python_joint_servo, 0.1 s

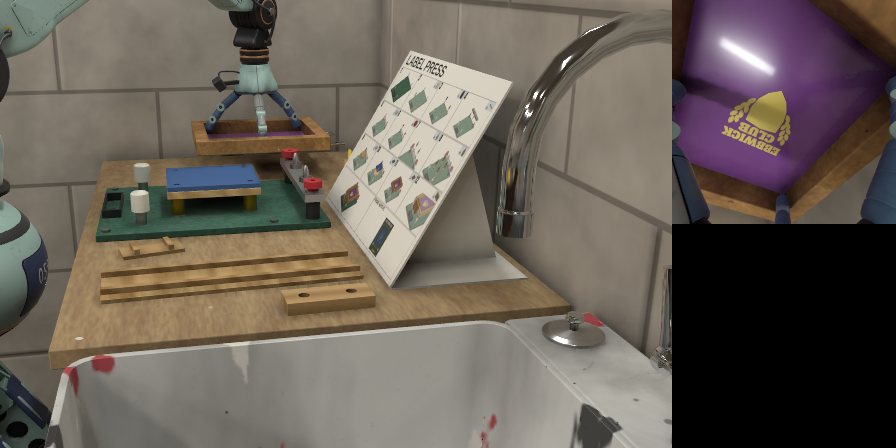R joints -43 46 68 -7 59 -44, 443 432 69, 1 0 -100, -1 100 0, 142, tips 0 -103 131, 93 51 131, -93 51 132. Torso joints 268. Base. Camera 266 -1184 391, 20 93 -30, 98 -21 1
arm.servo_j([-0.756, 0.807, 1.187, -0.115, 1.038, -0.770])
arm.gripper.move(0.142)
arm.move_thumb(0.000, -0.103, 0.131)
arm.move_index(0.093, 0.051, 0.131)
arm.move_middle(-0.093, 0.051, 0.132)
torso.move(0.268)
base.move(0.000, 0.000, 0.000)

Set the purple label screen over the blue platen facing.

arm.servo_j([-0.742, 0.703, 1.307, -0.116, 1.029, -0.782])
arm.move_thumb(0.000, -0.122, 0.113)
arm.move_index(0.099, 0.062, 0.121)
arm.move_middle(-0.100, 0.063, 0.121)
